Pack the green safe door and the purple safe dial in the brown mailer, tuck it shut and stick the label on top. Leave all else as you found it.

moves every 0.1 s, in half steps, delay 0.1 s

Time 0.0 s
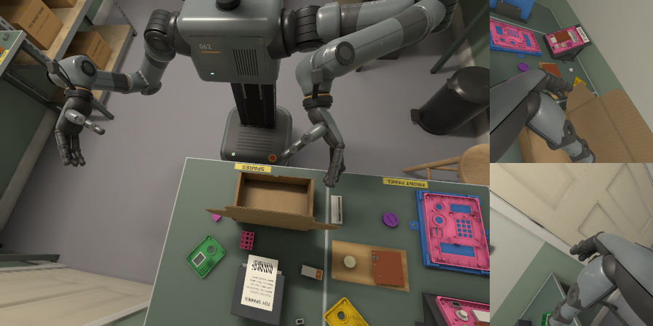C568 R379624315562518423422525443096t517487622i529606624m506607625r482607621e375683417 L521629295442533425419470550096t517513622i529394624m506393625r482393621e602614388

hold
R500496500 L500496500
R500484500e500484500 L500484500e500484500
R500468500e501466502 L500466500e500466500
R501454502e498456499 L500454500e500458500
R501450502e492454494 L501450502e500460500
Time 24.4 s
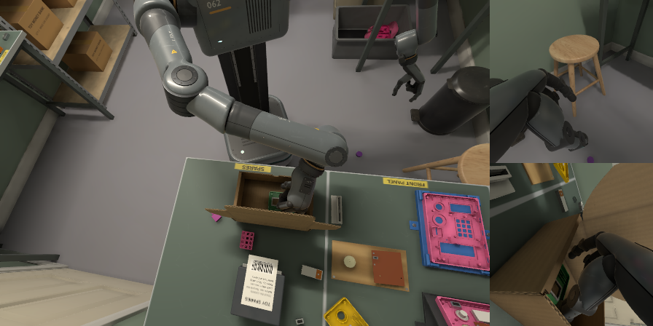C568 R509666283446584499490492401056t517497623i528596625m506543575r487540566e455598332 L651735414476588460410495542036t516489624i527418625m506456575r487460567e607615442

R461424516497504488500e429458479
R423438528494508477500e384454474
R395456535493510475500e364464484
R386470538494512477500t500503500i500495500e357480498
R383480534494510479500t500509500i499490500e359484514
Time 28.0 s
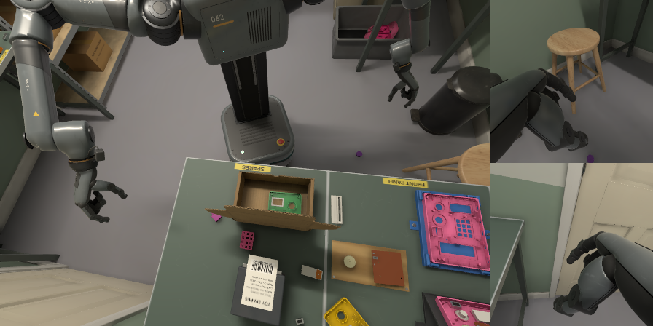C568 R384659281532591472445493417039t517508624i527584625m506544575r487540567e361585395 L651749414476588459410495542036t516489624i527418625m506456575r487460567e606629441

R500540500e500540500 L500540500e500542500
R500538500e500540500 L500536500e500538500
R500538500e500538500 L500538500e500538500
R500538500e500538500 L500538500e500540500
R500536500e500538500 L500536500e500536500
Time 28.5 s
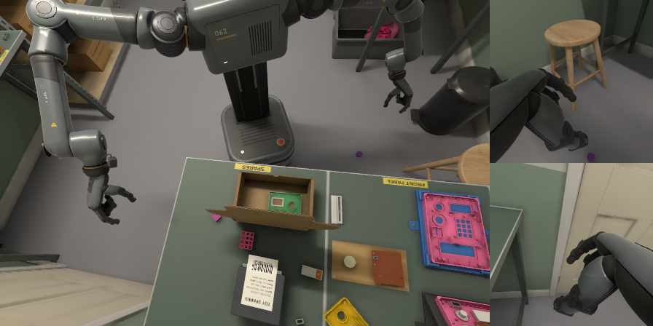C568 R384670281532591472445493417039t517508624i527584625m506544575r487540567e361596395 L651760414476588460410495542036t516489624i527418625m506456575r487460567e606640441

R500538500e500538500 L500538500e500538500
R500538500e500538500 L500538500e500538500
R500536500e500538500 L500536500e500536500
R500534500e500536500 L500536500e500536500
R500536500e500536500 L500536500e500538500
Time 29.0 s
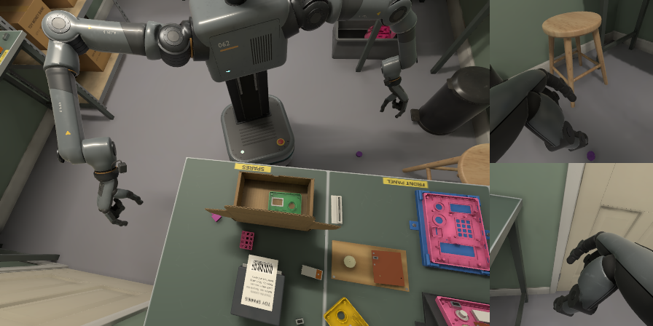C568 R384680281532591472445493417039t517508624i527584625m506544575r487540567e361606395 L651771414476588460410495542036t516489624i527418625m506456575r487460567e606651441

R500538500e502536499 L500538500e500538500
R500538500e500540500 L500536500e501538502
R500538500e500538500 L500538500e500538500
R500536500e500536500 L500538500e500538500
R500540500e500538500 L500540500e500540500
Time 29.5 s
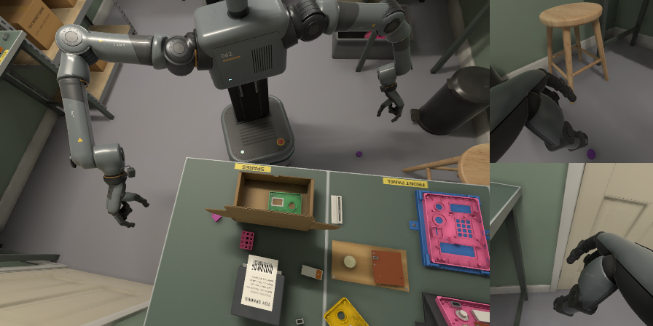C568 R384691281532591472445493417039t517508624i527584625m506544575r487540567e361617395 L651781414476588459410495542036t516489624i527418625m506456575r487460567e606661441

R500538500e500540500 L500538500e500538500
R500538500e500538500 L500538500e500538500
R500538500e500538500 L500538500e500538500
R500538500e500538500 L500538500e500538500
R500538500e500538500 L500538500e500538500
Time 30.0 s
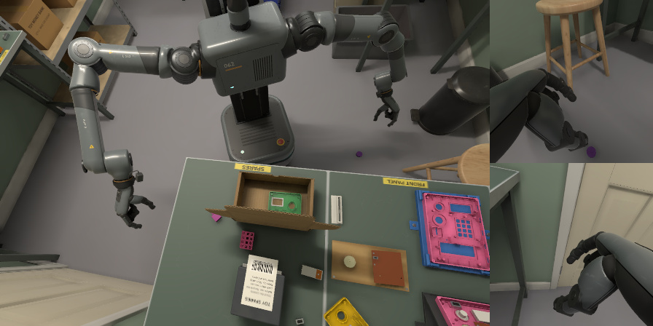C568 R384702280532591472445493417039t517508624i527584625m506544575r487540567e361628395 L651792414476588460410495542036t516489624i527418625m506456575r487460567e606672441

R500538500e500538500 L500536500e500538500
R500534500e501536502 L500534500e500534500
R500534500e501536502 L500534500e500534500
R500536500e500538500 L500536500e500536500
R500538500e500538500 L500540500e500540500
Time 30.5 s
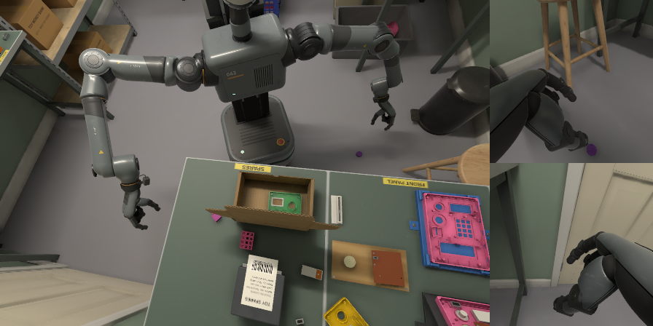C568 R384712280532591472445493417039t517508624i527584625m506544575r487540567e361638395 L651802414476588460410495542036t516489624i527418625m506456575r487460567e606682441

R500538500e500538500 L500538500e500538500
R500540500e500538500 L500538500e500538500
R500536500e500538500 L500536500e500536500
R500538500e500538500 L498538501e500538500
R500538500e500538500 L500538500e500538500
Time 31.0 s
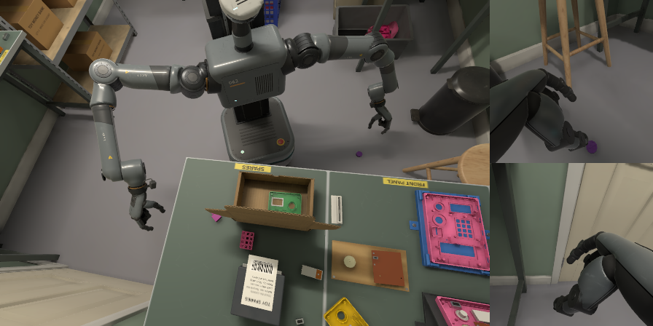C568 R384722280532591472445493417039t517508624i527584625m506544575r487540567e361649395 L651813414476588460410495542036t516489624i527418625m506456575r487460567e606693441

R500538500e500538500 L500538500e500538500
R500538500e500538500 L500538500e500538500
R500538500e500538500 L500538500e500538500
R500536500e500538500 L500538500e500538500
R500536500e500538500 L500536500e500536500
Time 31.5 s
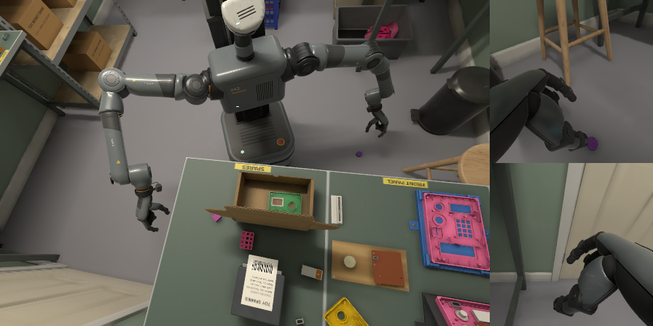C568 R384733280532591472445493417039t517508624i527584625m506544575r487540567e361659395 L651823414476588460410495542036t516489624i527418625m506456575r487460567e606704441

R500536500e501538502 L500534500e500536500
R500536500e500538500 L500536500e500536500
R500534500e501536502 L500534500e500536500
R498530501e501534502 L500530500e502530501
R498524501e501532504 L500524500e502522501
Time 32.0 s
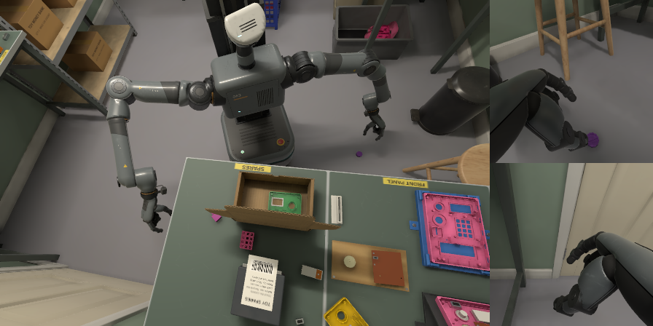C568 R384742280532591472445493417039t517508624i527584625m506544575r487540567e361669395 L651833414476588459410495542036t516489624i527418625m506456575r487460567e606713441

R500518500e501524504 L500516500e501518502
R502510499e500512500 L500508500
hold
hold
L500502500
R498506501 L500506500
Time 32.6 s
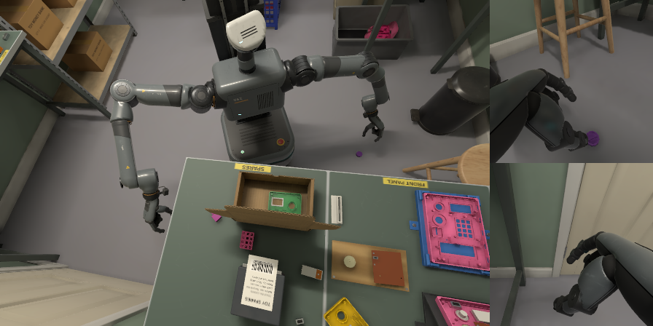C568 R384745280532591472445493417039t517508624i527584625m506544575r487540567e362673395 L651835414476588460410495542036t516489624i527418625m506456575r487460567e607715442

R498516501e500514500 L500516500e499518498
R500528500e501530502 L500530500e500530500
R502540499e500542500 L500542500e500542500
R500550500e499544498 L502550501e498552499
R500550500e499542496 L500548500e498552499
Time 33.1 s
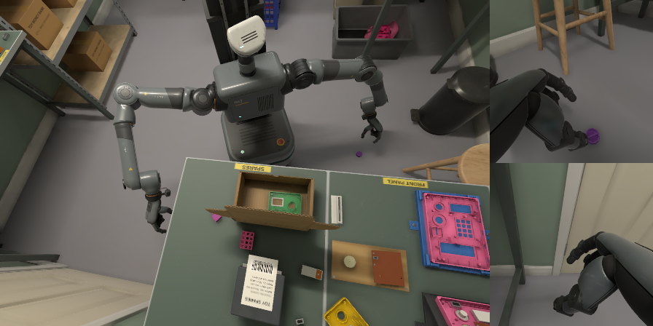C568 R384752280532591472445493417039t517508624i527584625m506544575r487540567e361681395 L651843414476588460410495542036t516489624i527418625m506456575r487460567e606725441

R500540500e499536498 L500540500e500540500
R500536500e502536499 L500536500e500536500
R501542502e500540500 L500540500e500542500
R500538500e500538500 L500538500e500540500
R500534500e500536500 L500536500e500536500
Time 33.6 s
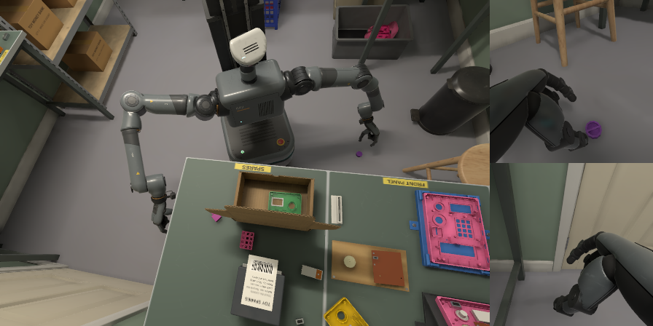C568 R384764281532591472445493417039t517508624i527584625m506544575r487540567e361691395 L651855414476588459410495542036t516489624i527418625m506456575r487460567e606736441

R500536500e500536500 L500536500e500536500
R500536500e500536500 L500536500e500536500
R500536500e500536500 L500534500e500534500
R500534500e500536500 L500534500e500534500
R500526500e501536504 L500526500e502526501
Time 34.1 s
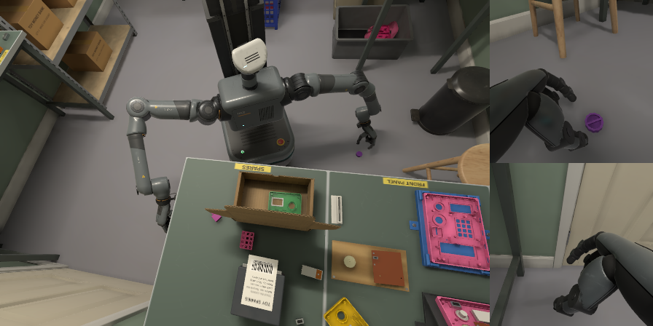C568 R384774281532591472445493417039t517508624i527584625m506544575r487540567e361701395 L651864414476588460410495542036t516489624i527418625m506456575r487460567e606746441

R500514500e502526506 L500514500e502512501
hold
hold
hold
hold
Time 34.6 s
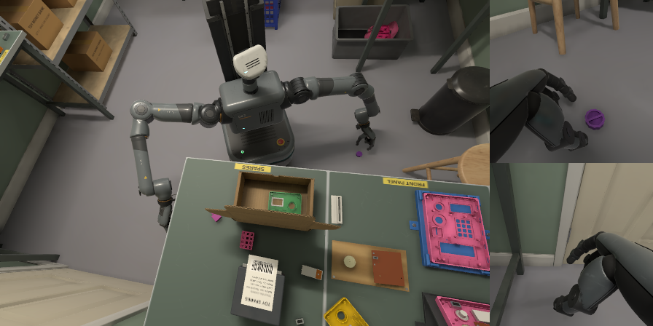C568 R384777281532591472445493417039t517508624i527584625m506544575r487540567e362705395 L651867414476588460410495542036t516489624i527418625m506456575r487460567e607747441

R500500500 L499502498
L497520480
L493546456
L488552455
L488544470500500500500
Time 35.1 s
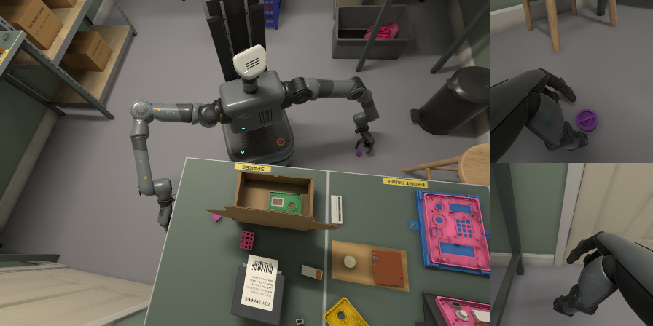C568 R384777281532591472445493417039t517508624i527584625m506544575r487540567e362705395 L649875407476588459410495542036t516489624i527418625m506456575r487460567e605754439

L491534482
L493528489
hold
L491516498i500501500
R500498500 L492510500t500491500i500506500
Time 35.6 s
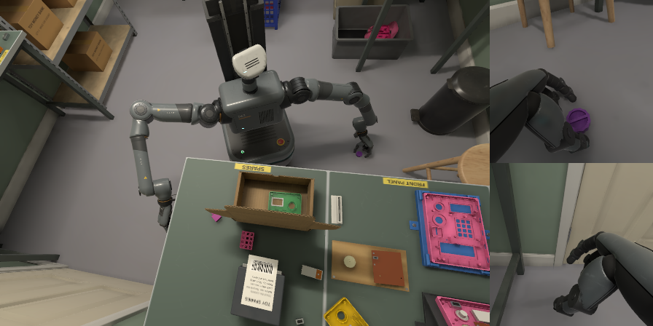C568 R384777280532590472445493416039t517508624i527584625m506544575r487540567e362705395 L649877405476588459410495543038t517492624i527419625m506456575r487460567e604758437

L494508502t500487500i499512500
L494506502t500488500
L496506501i499512500
R502498499 L499506502t500490500i500506500
L501504502i500505500
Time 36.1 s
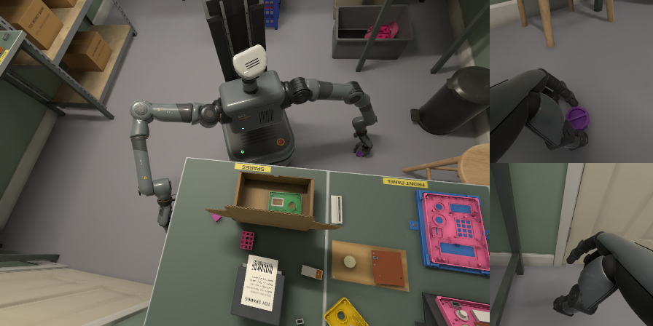C568 R384777281532591472445493417039t517508624i527584625m506544575r487540567e362705395 L649877405475588460410494543027t518487624i525432625m506456575r487460567e604757437

Lt499489499
R502500499 Lt499487499
L502502499t499496499i500503499
Lt499492499i499509498m500500499r500500499
Lt500488498i499513496m500500497r500500497
Lt500484498i499513496
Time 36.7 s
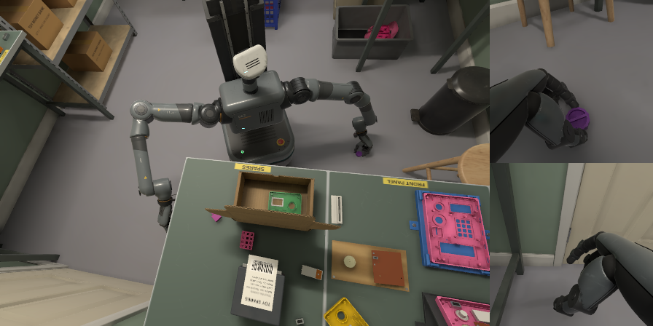C568 R384777280532591472445493417039t517508624i527584625m506544575r487540567e362705395 L649877405475588460410494543023t518485624i525436625m506456574r487460566e605757437

Lt501483497i499512496m500500497r500500497
Lm500500497r500500497
Lm500500497r500500497
Lm500500497r500500497
hold
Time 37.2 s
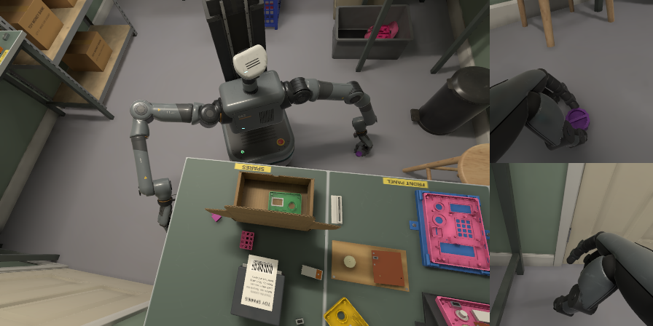C568 R384777280532591472445493417039t517508624i527584625m506544575r487540567e362705395 L649877405475588459410494543022t517485624i525437625m506456569r487460561e604757438

Lm500500497r500499497
hold
R500494500e500494500 L501498502m500500497r500499498e498500501
R500484500e500484500 L501486502e498488501
R500470500e500470500 L501472502t501487498i499510497m500499498r500499499e498472501
R498460501e500460500 L500458500t502492499i499506498e501458502
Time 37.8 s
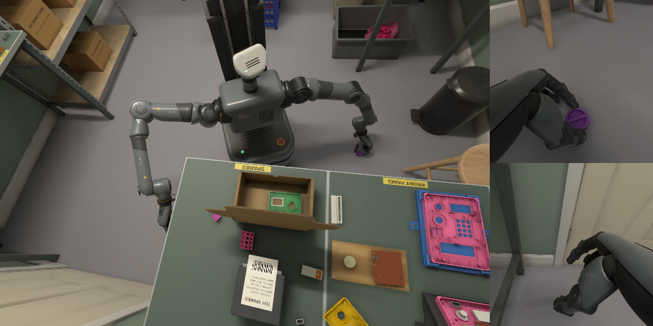C568 R384774280532591472445493417039t517508624i527584625m506544575r487540567e361701395 L649875405476588459410495542021t516484623i525437625m506456564r487458557e604754438

R501450502e501456504 L500448500m500499500r500499500e503448503
R500450500e501456504 L501448502m500500501r500500501e502448501
R500454500e500458500 L500454500m500500502e502454499
R500458500e500458500 L499458498e500460500
R500458500e500458500 L500458500e500458500
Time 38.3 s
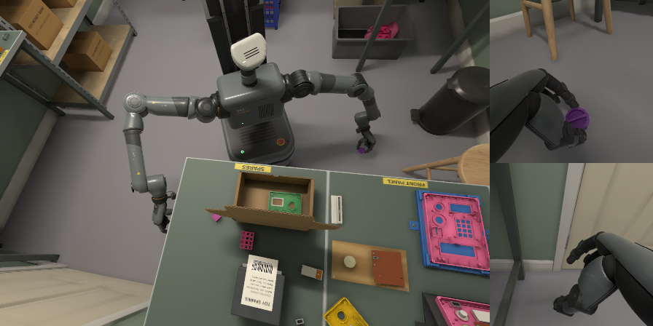C568 R384761280532591472445493417039t517508624i527584625m506544575r487540567e362689396 L649862405476588459410495542022t517484623i525436625m506455565r487458558e605740438

R500460500e500458500 L501460502e500460500
R500462500e500460500 L500460500e500462500
R500462500e500460500 L500462500e500464500
R500460500e500460500 L500462500e500462500
R500464500e499462498 L500464500e499464498
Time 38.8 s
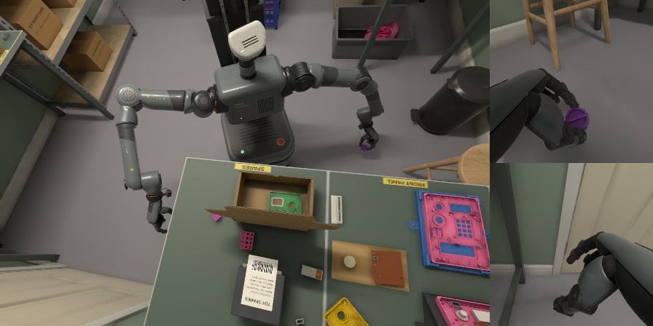C568 R384750281532591472445493417039t517508624i527584625m506544575r487540567e362678396 L649851405476588459410495542022t517484623i525436625m506455565r487458558e605729438

R500472500e499462496 L500472500e495474497
R500486500e499476496 L499486498e495488497
hold
Lt502493499r500500501
hold
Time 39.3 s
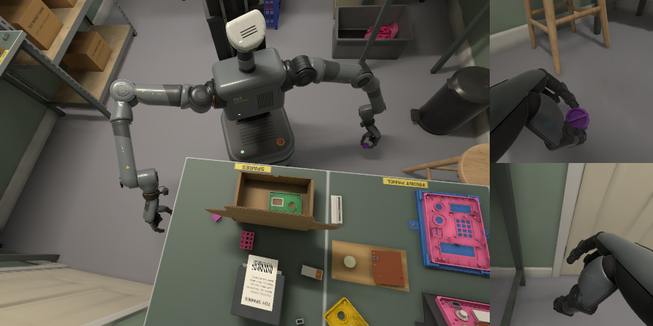C568 R384745281532591472445493416039t517508624i527584625m506544575r487540567e361673395 L649846405476588459410495542022t517484623i525436625m506455565r487458558e604726438

L501498502
hold
R500498500 L500498500
R500492500e500492500 L500492500e500494500
R500486500e500484500 L500484500e500486500
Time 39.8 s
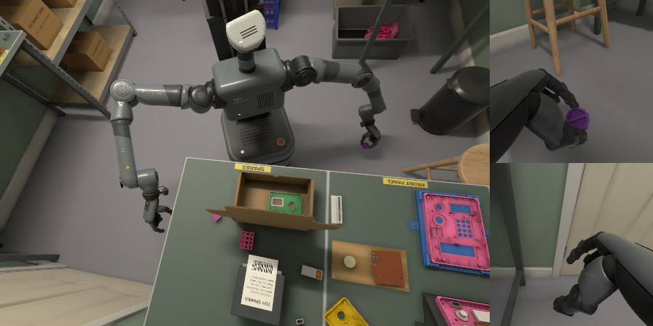C568 R384745281532591472445493417039t517508624i527584625m506544575r487540567e361672395 L649846405476588459410495542022t517484623i525436625m506455565r487458559e604725438

R500480500e500478500 L500478500e500480500
R500474500e500474500 L500474500e500476500
R500468500e500466500 L500468500e500470500
R500462500e500460500 L500462500e500464500
R500456500e500458500 L500456500e500456500
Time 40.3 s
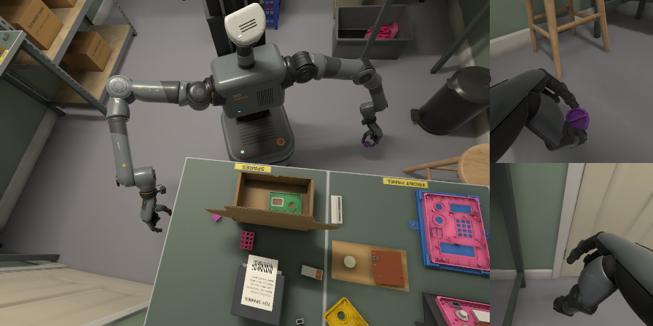C568 R384737281532591472445493417039t517508624i527584625m506544575r487540567e362664395 L649838405476588459410495542022t517484623i525436625m506455565r487458559e604717438

R500450500e501456502 L500450500e502450501
R498446501e501456504 L500446500e504446501
R498450501e501456502 L500450500e502450501
R500456500e500456500 L500454500e500456500
R502460499e499456498 L500460500e500460500
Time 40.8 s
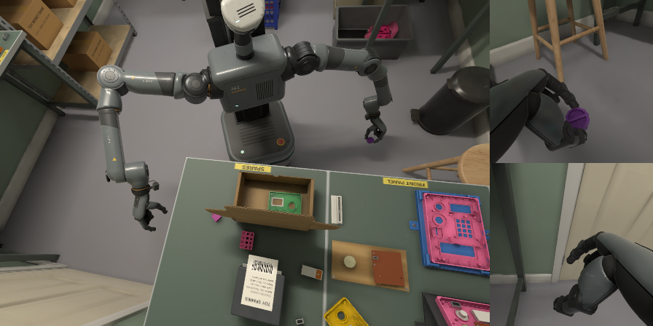C568 R384723281532591472445493417039t517508624i527584625m506544575r487540567e362652396 L649824405476588459410495542022t517484623i525436625m506455565r487458559e605703438

R502460499e500458500 L499460498e500460500
R500458500e500460500 L498460501e500460500
R500456500e500458500 L500456500e500458500
R498456501e500456500 L500456500e500458500
R500456500e500456500 L500456500e500458500
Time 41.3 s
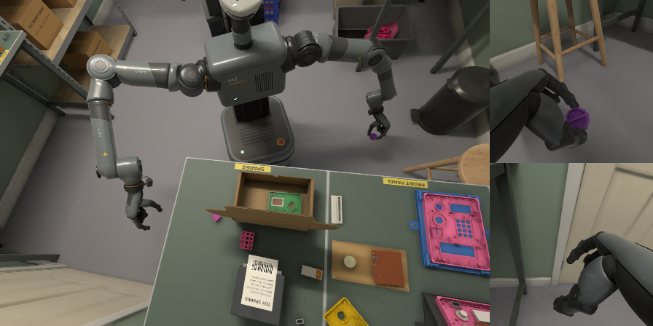C568 R384712281532591472445493417039t517508624i527584625m506544575r487540567e362640396 L649813405476588459410495542022t517484623i525436625m506455565r487458559e605691438

R500456500e500456500 L500456500e500456500
R500456500e500456500 L500454500e500456500
R500458500e500456500 L500458500e499458498
R500458500e500458500 L500458500e500458500
R500458500e500460500 L500458500e500460500
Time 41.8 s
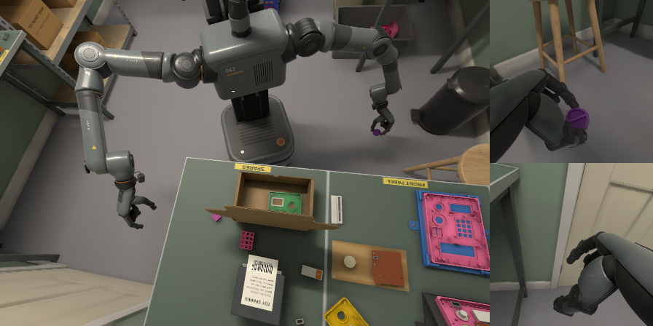C568 R384700281532591472445493417039t517508624i527584625m506544575r487540567e362628396 L649801405476588459410495542022t517484623i525436625m506455565r487458559e605679438

R500456500e500458500 L501456502e500456500
R500458500e500456500 L500458500e500460500
R500458500e500458500 L500458500t502492500e500458500
R500458500e500458500 L500458500e500460500
R498458501e500456500 L500456500e500458500
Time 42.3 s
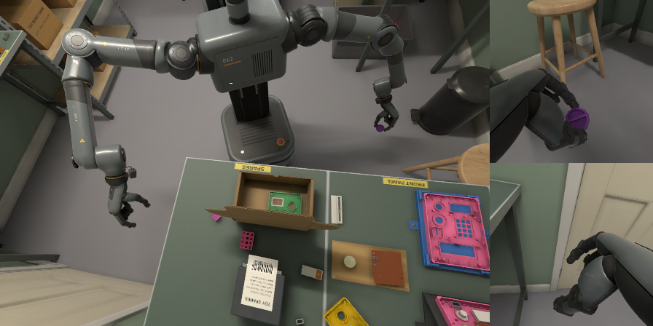C568 R384688280532591472445493417039t517508624i527584625m506544575r487540567e362616396 L649789405476588459410495542022t518484624i525436625m506455565r487458559e605667438

R500456500e500456500 L500456500e500456500
R500456500e500456500 L500456500e500456500
R500456500e500456500 L500456500e500456500
R500456500e500456500 L500456500e500458500
R500458500e500456500 L500458500e500458500
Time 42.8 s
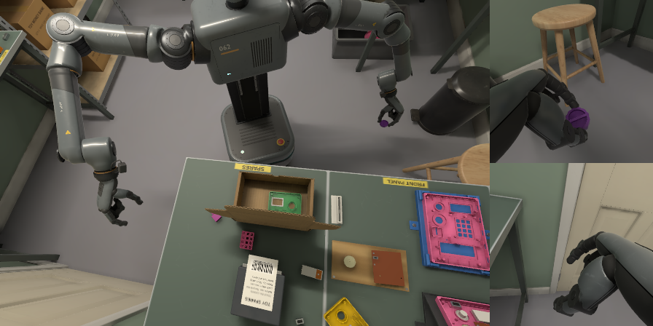C568 R384675280532591472445493417039t517508624i527584625m506544575r487540567e362603396 L649776405476588459410495542022t518484624i525436625m506455565r487458559e605655438

R500460500e500458500 L500460500e500460500
R500460500e500460500 L500460500e500460500
R500458500e500460500 L500458500e500458500
R500456500e500460500 L500456500e500458500
R500458500e500458500 L500458500e499460498
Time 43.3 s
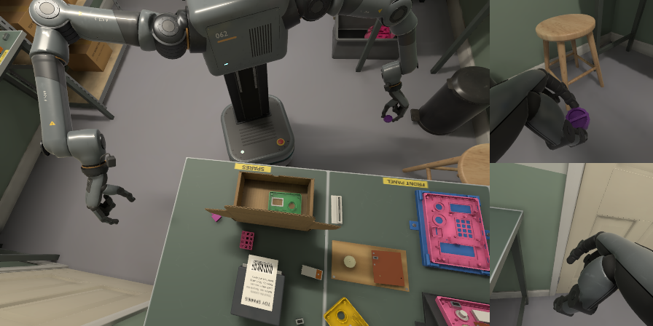C568 R384664280532591472445493417039t517508624i527584625m506544575r487540567e361592396 L649765405476588459410495542022t518484624i525436625m506455565r487458559e605643438

R500460500e500458500 L500458500e499460498
R500458500e500456500 L500458500e500458500
R500456500e500456500 L500456500e501456502
R498458501e500458500 L500458500e500458500
R500462500e499458498 L500464500e498464499
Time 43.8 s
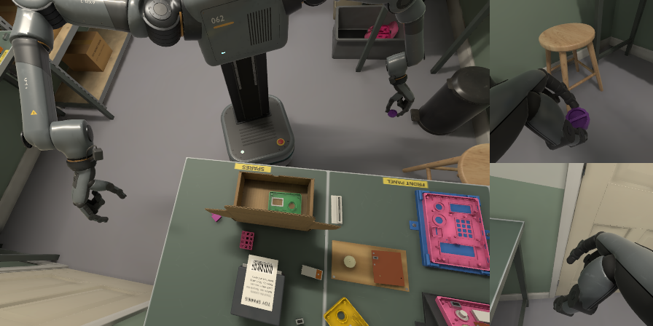C568 R384652280532591472445493417039t517508624i527584625m506544575r487540567e362580396 L649753405476588459410495542022t518484624i525436625m506455565r487458559e605631438

R500470500e501460496 L500470500e495472497
R500476500e499468498 L500476500e497478497
R500482500e500480500 L499482498e499484498
R500488500e500490500 L498488501
hold
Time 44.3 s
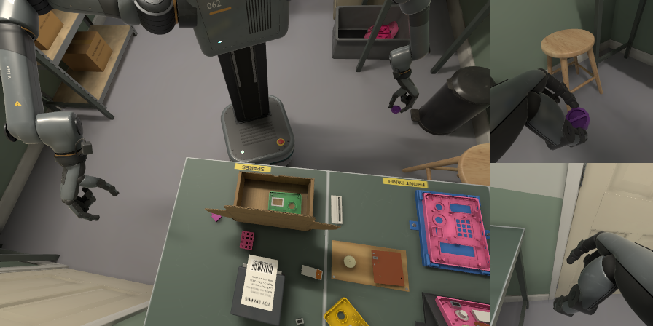C568 R384645280532591472445493417039t517508624i527584625m506544575r487540567e361573395 L649746405476588459410495542022t518484624i525436625m506455565r487458559e604626438

hold
hold
hold
Le498498515
Le496502526
hold
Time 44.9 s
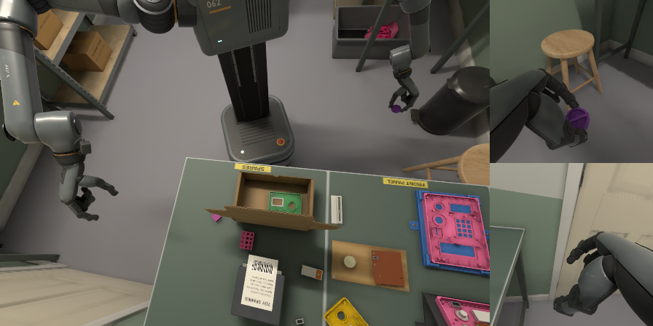C568 R384645280532591472445493417039t517508624i527584625m506544575r487540567e361573395 L649746405476588460410495543022t518484624i525436625m506455565r487458559e604626440

Le496502517
Le494504524
Lt500493499i499507499m500501501e495504522
Le495500520
L496486486
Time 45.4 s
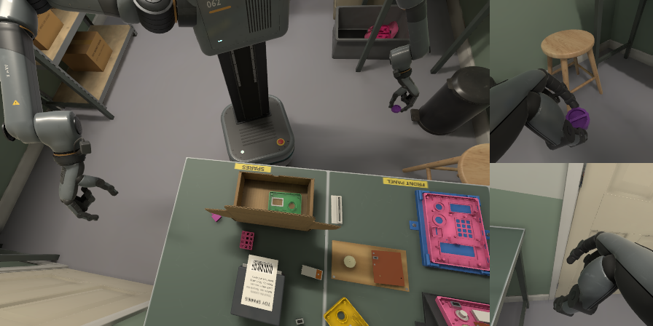C568 R384645281532591472445493417039t517508624i527584625m506544575r487540567e361573395 L649746405476588459410495543022t518484624i525436625m506456566r487458559e602627446

L491472467
L484456446500502500500
L479446433500504500500
L477438425500506500500t501492499
L473434420t502491499i499509497
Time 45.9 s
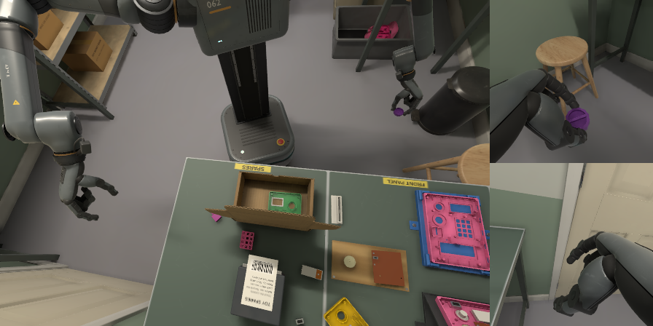C568 R384645280532591472445493417039t517508624i527584625m506544575r487540567e361573395 L645736392475588460410495544022t517484624i525436625m506456566r487458559e606614446

L473432418498504501500t502490499i499510497m500499499r500500499
L473434418498506501500t502488498i499511496m500499498
L473434418t502487498i499512496r500500498
L473432418500504500500t502486498i499513496m500500498
L471434421501506502500
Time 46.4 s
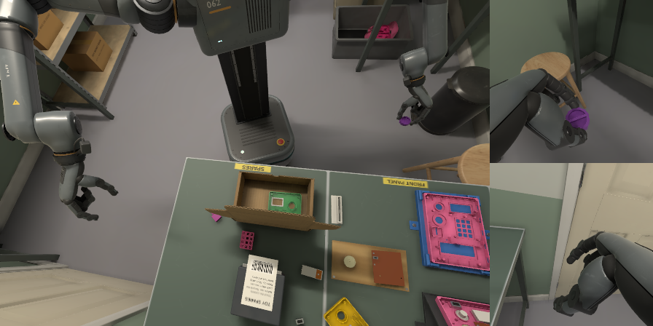C568 R384645280532591472445493417039t517508624i527584625m506544575r487540567e361573395 L637717370474588461412495548022t518484624i525436625m506455565r487458557e607602444

Re500500500 L469432421r500499500e500480500
Re500502500 L467434430500504500500t501488499i499511497e494502526
Re500500500 L467438443500506500500t501489499i499510497e494506524
L467434443498506501500t502488498i499511496
L461428436498506501500t502489499i499510497
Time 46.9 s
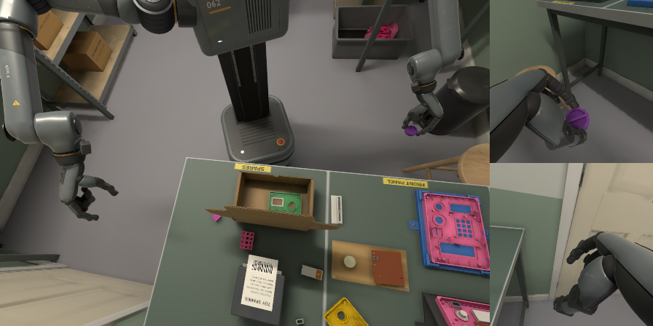C568 R384645281532591472445493417039t517508624i527584625m506544575r487540567e361573395 L628699350471588463415494552022t517484624i525436625m506455563r486457557e607599447

L454424435498506501500t502493499i499507498
L450424441500506500500m500500502r500501501
L448422443500508500500t502492499i499508498
L449422445500508500500i499507498r500501501
L447422446500508500500t501491499i499509497
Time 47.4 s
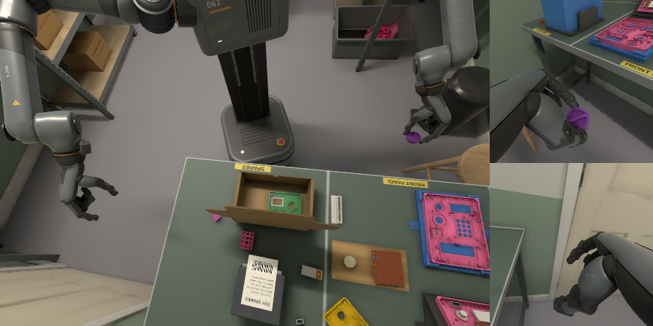C568 R384645281532591472445493417039t517508624i527584625m506544575r487540567e361573395 L615678334469588464418495557022t518484624i525436625m506455565r487458558e607592442

L444424444500508500500t501492499i499507498
L440430445500508500500t501491499i499508497
L432436445498510501500t501489499i499510497m500500499
L426444445498512501500t501488499i499511497r500499499
L420452446500514500500t502487499i499512497
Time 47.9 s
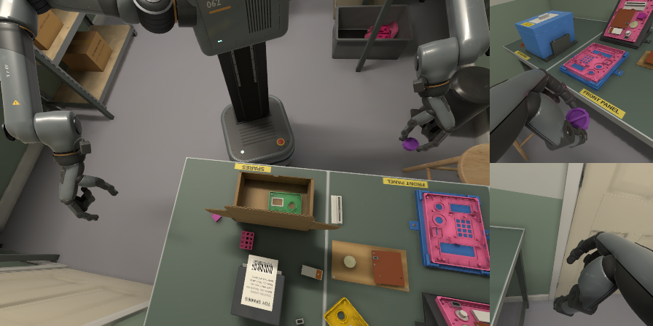C568 R384645281532591472445493417039t517508624i527584625m506544575r487540567e361573395 L598659319466588466423495564022t517484624i525436625m506455565r487458558e609598436

L414462446501516502500t502486498i499513496m500500499
L410470449500516500500t502490499i499510497r500500499
L406476450500516500500t502489498i499511496
L405480452498516501500t502493499i499507498
L403482453498516501500t502491499i499508498r500500501
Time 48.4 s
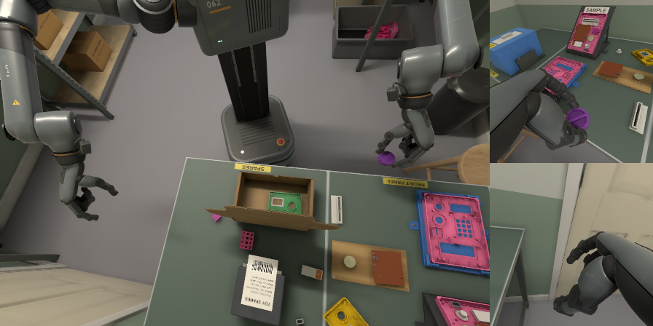C568 R384645280532591472445493417039t517508624i527584625m506544575r487540567e361573395 L573650305461588472434494575022t518484624i525436625m506455564r486457556e608612418

L403484453500516500500t501492499i499507498e477540419
L404486457500518500500i499507498m500500501e474530422
L401488460500520500500m500500502r500501501e472514425
L402490465500518500500r500501502
L402496472500518500500
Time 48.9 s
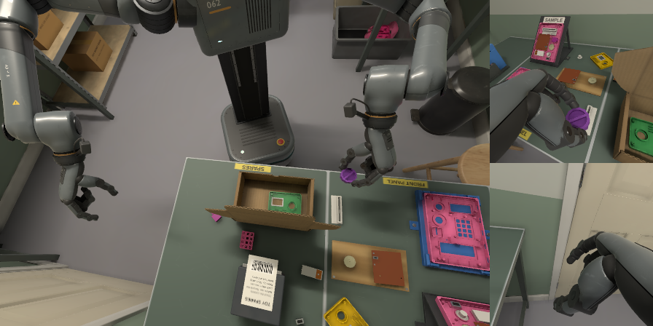C568 R384645280532591472445493417039t517508624i527584625m506544575r487540567e361573395 L546647293458588479448495585022t518484624i525436625m506455565r487458558e600619396

L405500477498520501500m500500501
L407504483498520501500
L408506489501520502500
L407508491501520502500
L407512493498520501500e456518456
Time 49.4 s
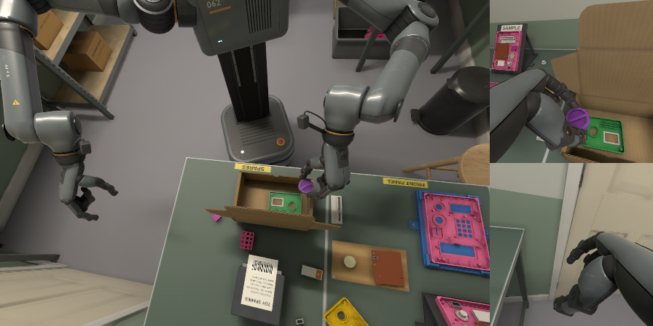C568 R384645280532591472445493417039t517508624i527584625m506544575r487540567e361573395 L519647288454588488465494593022t518484624i525436625m506455566r487458559e590622381

L407512493498520501500e452518459
L408512495500520500500e452512459
L412510496500520500500e453508463
L427508496500516500500
L448506497498512501500
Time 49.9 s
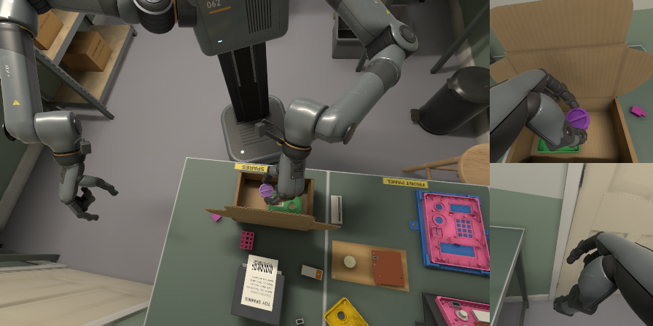C568 R384645280532591472445493417039t517508624i527584625m506544575r487540567e361573395 L494651286453588497483494598022t518484624i525436625m506455566r487458559e577625370

L470504497
L490502501500502500500
hold
hold
hold
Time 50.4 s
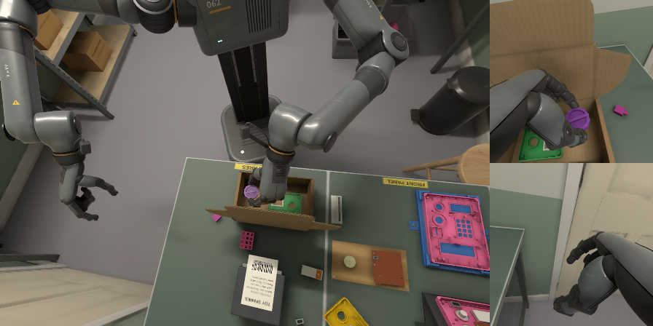C568 R384645280532591472445493417039t517508624i527584625m506544575r487540567e361573395 L489652286453588499487495599022t518484624i525436625m506455566r487458559e575625369

L500518500
L500540500501500502500
L500560500
L500570500
L501572502
